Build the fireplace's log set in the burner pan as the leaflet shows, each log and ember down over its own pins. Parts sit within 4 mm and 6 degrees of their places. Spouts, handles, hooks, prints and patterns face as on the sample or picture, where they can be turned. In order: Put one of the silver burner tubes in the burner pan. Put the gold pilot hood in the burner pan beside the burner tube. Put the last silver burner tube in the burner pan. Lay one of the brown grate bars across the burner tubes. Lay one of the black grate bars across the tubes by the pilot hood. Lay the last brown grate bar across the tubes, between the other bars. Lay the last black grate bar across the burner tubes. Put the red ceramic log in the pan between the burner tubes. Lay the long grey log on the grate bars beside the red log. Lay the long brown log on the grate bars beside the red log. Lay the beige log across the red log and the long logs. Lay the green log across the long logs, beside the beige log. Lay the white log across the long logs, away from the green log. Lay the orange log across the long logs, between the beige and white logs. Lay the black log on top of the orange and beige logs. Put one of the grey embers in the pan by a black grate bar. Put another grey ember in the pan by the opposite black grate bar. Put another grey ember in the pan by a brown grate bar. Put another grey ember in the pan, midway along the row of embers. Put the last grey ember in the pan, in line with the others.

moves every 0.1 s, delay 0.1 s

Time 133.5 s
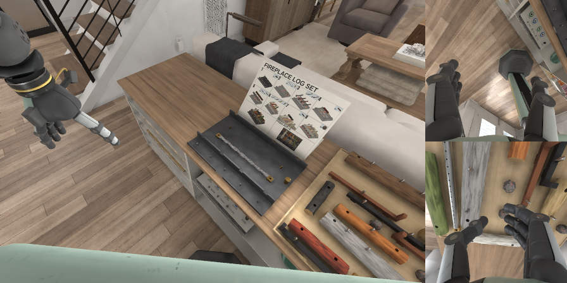C553 R668653238500600500556500583029t500476645i523522646m500523646r477522646e631549183 L421588320500600500600500492126t500576645i523426647m500426647r477426647e369511269

B516526471
R496497501 B523538459
B528546451
B530548448
B528544451
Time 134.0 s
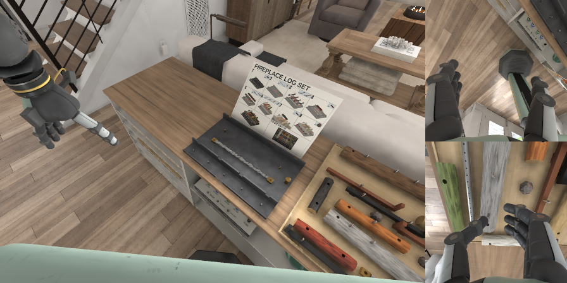C553 R668652237500600500556499583029t500476645i523522646m500523646r477522646e631548182 L421588320500600500600500492126t500576645i523426647m500426647r477426647e370511268

B522536460
B516526471
B508513484
hold
hold
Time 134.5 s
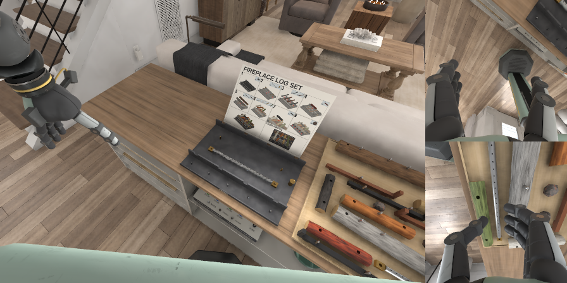C553 R668652236500600500556500583029t500476645i523522646m500523646r477522646e632548181 L422588319500600500600500492126t500576645i523426647m500426647r477426647e371511267

hold
hold
hold
hold
hold
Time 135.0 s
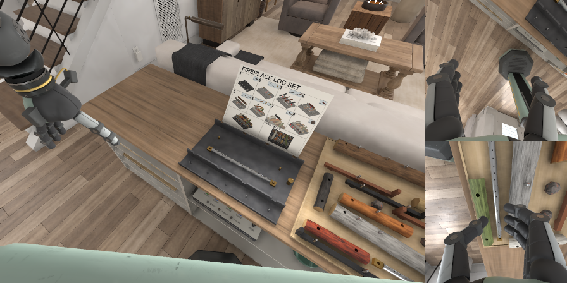C553 R668653237500600500556500583029t500476645i523522646m500523646r477522646e631549182 L421588320500600500600500492126t500576645i523426647m500426647r477426647e369511268

hold
R500505499
R500510500t500503500i500497500m500496500r500497500
R500515501t500503499i500499500m500499500r500499500
R500518501500499500500t500501500
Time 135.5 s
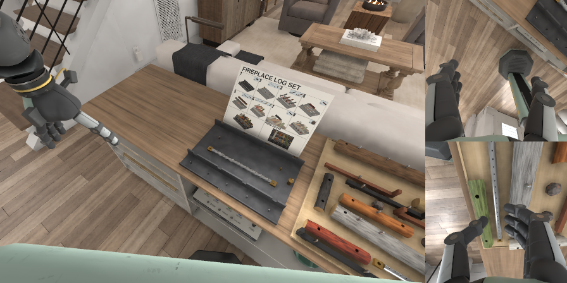C553 R668656238500600500556500583027t500477645i523521646m500521646r477521646e632550184 L421588320500600500600500492126t500576645i523426647m500426647r477426647e369511269

R499516501
R499512500t500503500i500498500m500498500r500499500
R500506499500500500500t500501500i500499500m500499500
hold
Rt500504499i500498500m500498500r500498500
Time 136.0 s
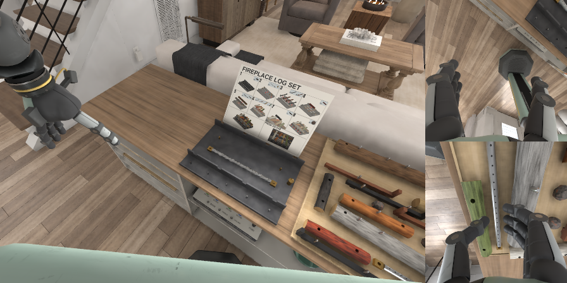C553 R668663238500600500556500583024t500479645i523520646m500520646r477520646e633551186 L421588320500600500600500492126t500576645i523426647m500426647r477426647e369511268

Rt500499500i500501500m500501500r500501500
Rt500503500i500499500m500498500r500499500
R499500499t500501500i500498500m500498500r500498500
R498502499t500503500i500495500m500495500r500496500
R498505499t500503500r500496500
R498508499t500499500i500501500m500501500r500501500
R498512499t500503499i500499499m500499499r500499499
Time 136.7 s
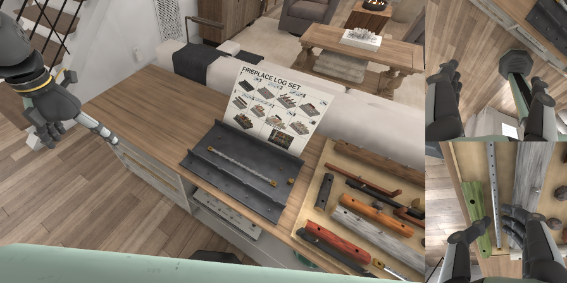C553 R668664238500600500556500583015t500483644i523516646m500516646r477516646e634551187 L421588320500600500600500492126t500576645i523426647m500426647r477426647e369511268

R498515498t500500501i500499500m500499500r500499500
R499516498t500500501i500499500m500499500r500500501e503507505
R499515499t500503499i500498500m500498500r500499500e503508505
R499510500t500508497i500496499m500496499r500496499
R499504499t500501500i500499500m500499500r500498500
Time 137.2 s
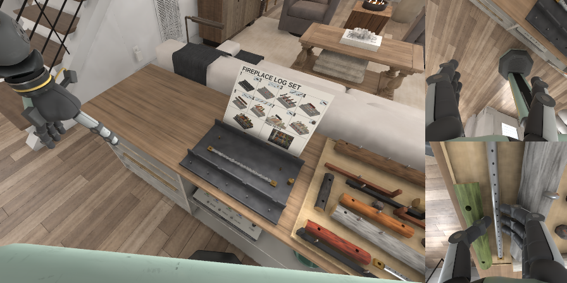C553 R667673238500600500556500583011t500485644i523514646m500514646r477515646e635554190 L421588320500600500600500492126t500576645i523426647m500426647r477426647e369511268

R499501499t500501500
Rt500503500i500499500m500498500r500498500
Rt500498501i500501500m500501500r500500501
hold
Rt500495501i500503500m500503500r500503500
Rt500493501i500506501m500506501r500505500
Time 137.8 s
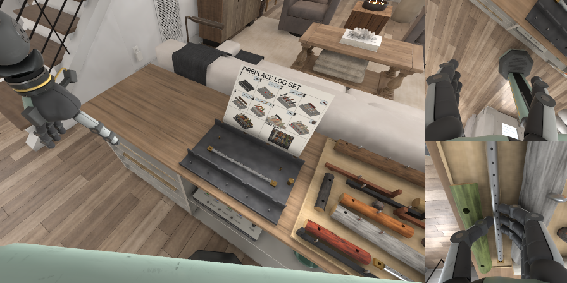C553 R667673238500600500556500583012t500485644i523515646m500514646r477515647e635554190 L421588320500600500600500492126t500576645i523426647m500426647r477426647e369511268

R500500499t500490501i500509501m500509501r500509500
Rt500488500i500509500m500510500r500513500
Rt500488500m500508500r500513500
Rt500489500m500507500r500512500
Rt500491500i500502500m500505500r500510500
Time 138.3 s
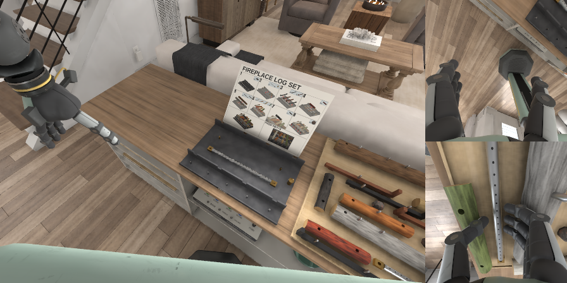C553 R667673238500600500556500583031t500475644i523524646m500524646r477523646e636554190 L422588320500600500600500492126t500576645i523426647m500426647r477426647e369511268

Rt500492501m500502501r500509501
Rm500499500
Rr500505501
R499501499
Rt500496501r500503501
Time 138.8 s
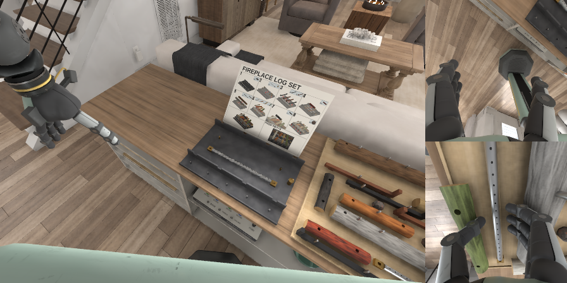C553 R668673238500600500556500583038t500471644i523525646m500526647r477529646e636554190 L421588320500600500600500492126t500576645i523426647m500426647r477426647e369511268

Rr500502501
R499502499t500497501r500500501
Rr500498500
Rt500498501r500498500
Rr500497500
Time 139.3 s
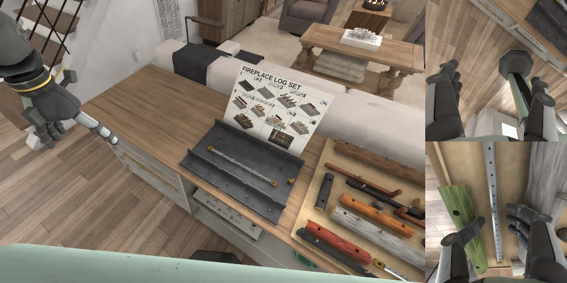C553 R668674238500600500556500583038t500471645i523525646m500526646r477529647e636554190 L421588320500600500600500492126t500576645i523426647m500426647r477426647e369511268

Rt500499501r500497499
hold
R499500498t500500501i500499500m500498500r500498499
R499502498t500504500i500496500m500495500r500495500
R499504499t500505500
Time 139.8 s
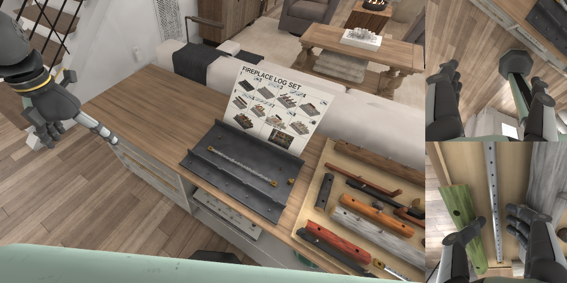C553 R667674238500600500556501583033t500474645i523524646m500524646r477525646e636554191 L421588320500600500600500492126t500576645i523426647m500426647r477426647e369511268

R499505499t500506500i500496500m500495500
R499506499t500501500i500501500m500499500r500501500
R499506499t500503499i500498500m500498500r500498500
R499505498500500499500t500506498i500496499m500496499r500496499
Rt500508498i500494499m500495499r500494499
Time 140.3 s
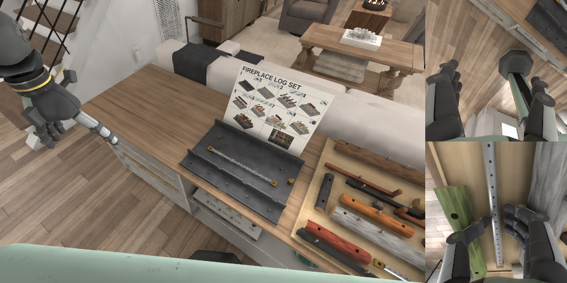C553 R668677238500600499556501583018t500483643i523519646m500519646r477520646e637555192 L421588320500600500600500492126t500576645i523426647m500426647r477426647e369511268

Rt500506498m500495499r500495499
Rt500494502i500500501m500501501r500500501
Rt500492503i500501501
R499500499t500498501m500499500r500500501
Rt500510497i500494498m500493498r500494498
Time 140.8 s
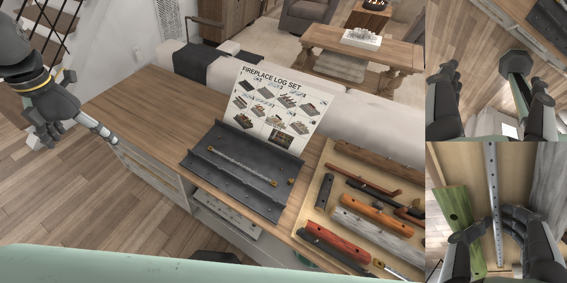C553 R668677238500600499556501583018t500483644i523519646m500518647r477519647e637555192 L421588320500600500600500492126t500576645i523426647m500426647r477426647e369511268

Rt500520491i500489496m500488496r500489496
Rt500521489i500488495m500487495r500488495
Rt500520490i500488496m500487495r500488496
hold
hold
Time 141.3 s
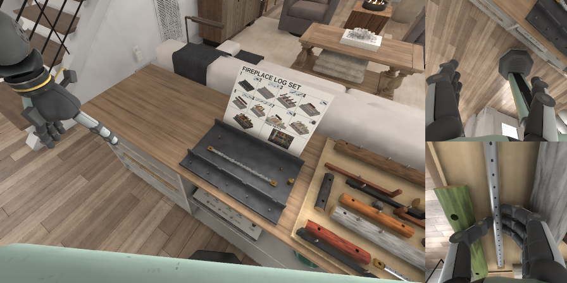C553 R667677238500600499556500583012t500487643i523516646m500516646r477516646e637555192 L421588320500600500600500492126t500576645i523426647m500426647r477426647e369511268

hold
R499496499
R499491499
R500482499
R499473501500499500500
R495467504500497500500
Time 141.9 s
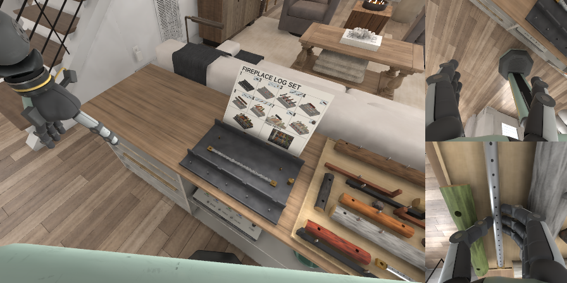C553 R667672238500600499556500583012t500487643i523516646m500516646r477516646e635553189 L421587320500600500600500492126t500576645i523426647m500426647r477426647e369511268

R491464508500494500500e494492489
R484466515500489500500e496494493
R478469523500484500500e500494500 Le500499501
R471476530500480500500e504496507
R465483535500476500500
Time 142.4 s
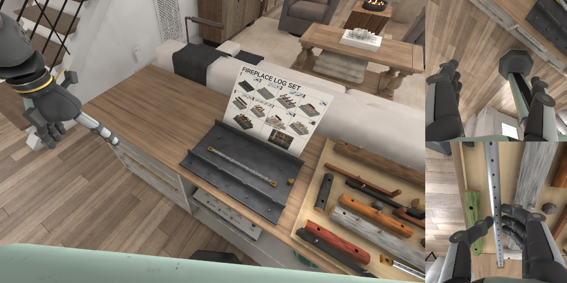C553 R658655248500600500534500594012t500487643i523516646m500516646r477516646e634549187 L421588320500600500600500492126t500576645i523426647m500426647r477426647e369511269

R462488538500474500500
R462492539500473500500
R461496539500472500500
R461498539500472500500
R461499540500473501500
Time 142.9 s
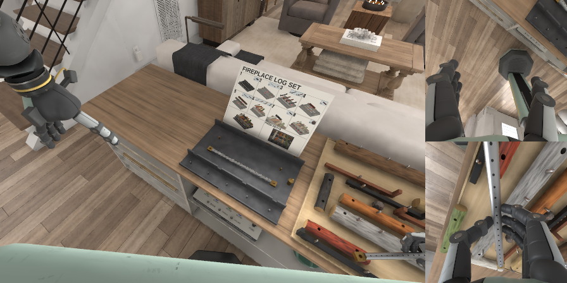C553 R639651267501600500488500599012t500487643i523516646m500516646r477516646e641550203 L421588320500600500600500492126t500576645i523426647m500426647r477426647e369511268

R461499540500473501500
R461498540500472500500
R461498539501473500500
R460499540501473500500
R460500540500472500500
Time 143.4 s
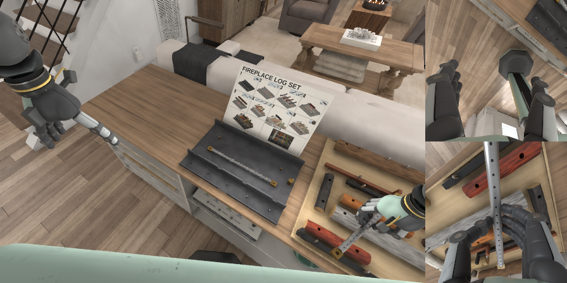C553 R616651292500600500436500577012t500487643i523516646m500516646r477516646e646554230 L421588319500600500600500492126t500576645i523426647m500426647r477426647e369511268

R461501539500472500500e495506561
R462501540500473500500
R461501541501472500500
R461503539501473500500
R461503539501473500500
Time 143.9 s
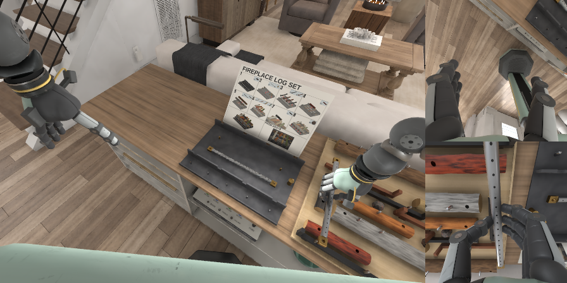C553 R597653311500600500408500539012t500487643i523516646m500516646r477516646e640557262 L421588319500600500600500492126t500576645i523426647m500426647r477426647e369511268

R461502539500473500500e474496554
R460502540500472500500e469493554
R462502540501472500500e466496550
R461504539500472500500
R461504540501472500500
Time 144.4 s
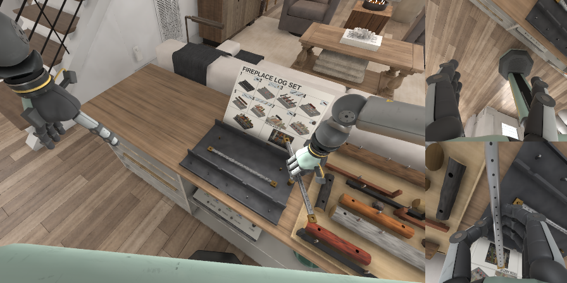C553 R577655333500600500401500488012t500487643i523516646m500516646r477516646e623556289 L421588319500600500600500492126t500576645i523426647m500426647r477426647e369511267

R462504539501473500500
R462505539501473500500
R462505539500472500500
R463505538500473500500
R466507535501475500500
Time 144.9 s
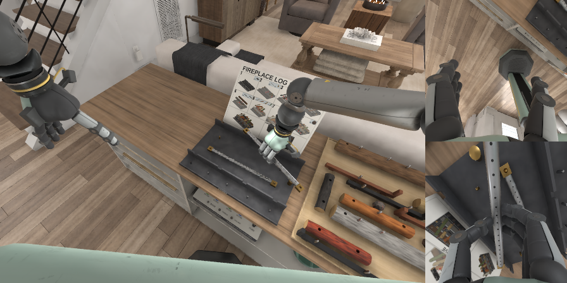C553 R554659358500600499423500436012t500487643i523516646m500516646r477516646e599557308 L422587319500600500600500492126t500576645i523426647m500426647r477426647e369511267

R471510530501478500500
R478514523501483500500
R485516516501489500500
R493517507501494500500
R498516502
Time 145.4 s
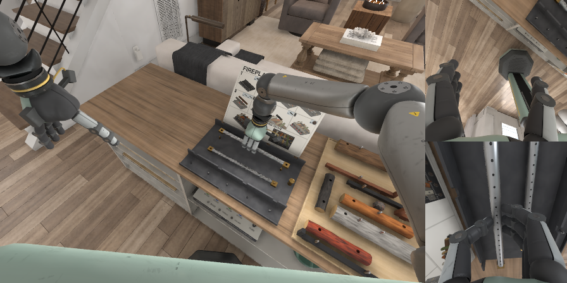C553 R543666369500600500443500418012t500487643i523516646m500516646r477516646e580562314 L422588319500600500600500492126t500576645i523426647m500426647r477426647e370511267

R501511499
R501506499
R501501499
hold
hold
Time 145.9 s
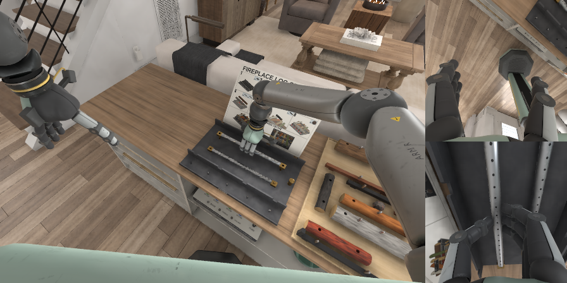C553 R543671369500600500444500417012t500487643i523516646m500516646r477516646e579564314 L422587319500600500600500492126t500576645i523426647m500426647r477426647e369511267

R501499499
hold
R501499499498500501500
R501498499497500503500
R501499499495500504500
R502499499494500504500t500518492m500486495
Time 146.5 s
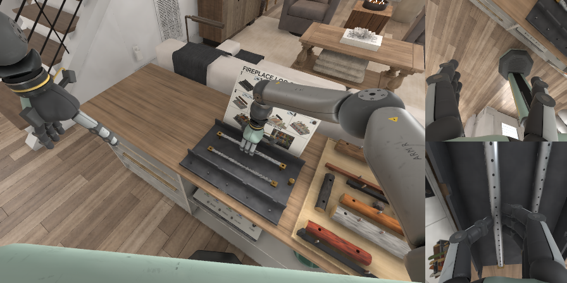C553 R543671370498600497444496417012t500487643i523516646m500516646r477516646e577565314 L422588319500600500600500492126t500576645i523426647m500426647r477426647e370511267

R502499499494500503500
R502499500496500503500
hold
hold
hold
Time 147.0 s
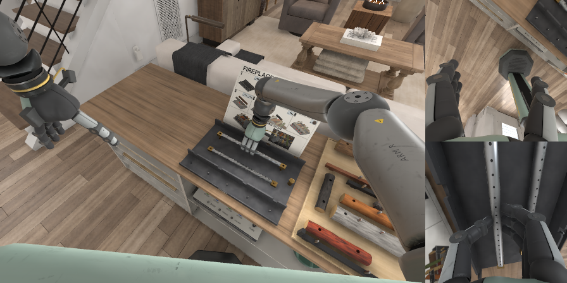C553 R543671370493599489444487418012t500486643i523516646m500516646r477516646e573566315 L422588319500600500600500492126t500576645i523426647m500426647r477426647e370511267

Rt500520491
R501498498
R502498498
R502498498
hold
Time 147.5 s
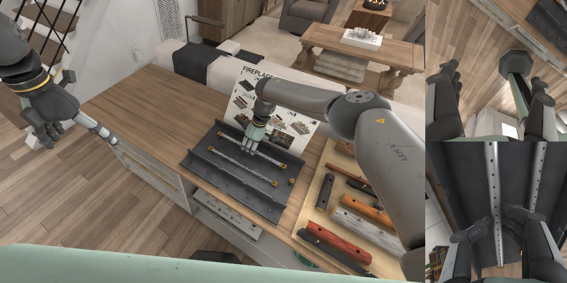C553 R543671370493599489444487418012t500487644i523516646m500516646r477516646e574566315 L422588319500600500600500492126t500576645i523426647m500426647r477426647e370511267

R501498498
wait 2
R501499498
R500501498
R500503498500500499500
R500505498
R500506499
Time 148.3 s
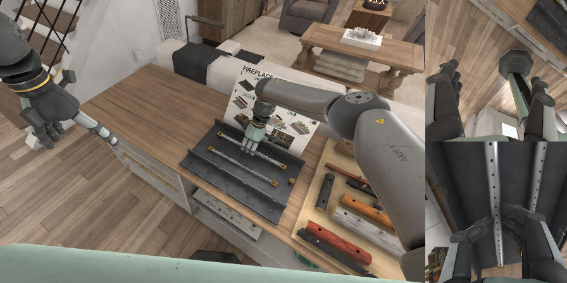C553 R543672369494599489444488418012t500487644i523516646m500516646r477516646e572567315 L422587319500600500600500492126t500576645i523426647m500426647r477426647e369511267

R500507499
R500508498
R500508498
R500506498
R500503498
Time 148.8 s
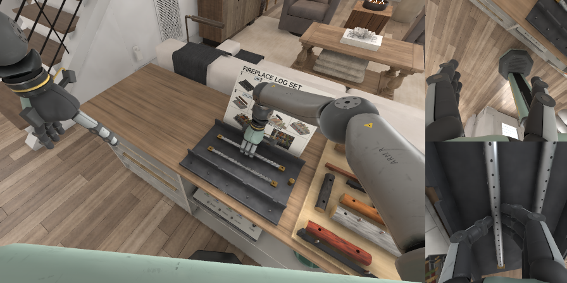C553 R543677370494599489444488418012t500486644i523516646m500516646r477516646e569570315 L422588319500600500600500492126t500576645i523426647m500426647r477426647e369511267

hold
hold
hold
R501500497t500510495i500494498m500493497r500494498
Rt500499500i500499500m500499500r500499500
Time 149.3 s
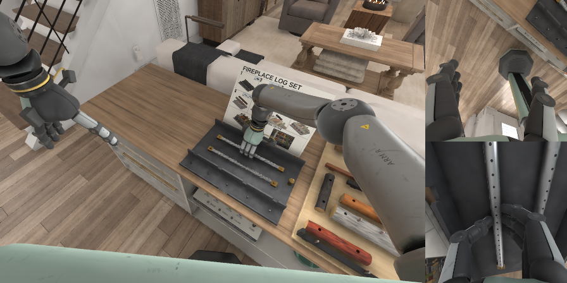C553 R543678370494599490444488418012t500486644i523516646m500516646r477516646e569571315 L422588319500600500600500492126t500576645i523426647m500426647r477426647e370511267

Ri500501500m500501500r500501500
hold
Rt500499500i500501500m500501500r500501500
Ri500501500m500501500r500501500
Rt500496500i500504500m500504500r500504500
Rt500496500i500503500m500503500r500503500
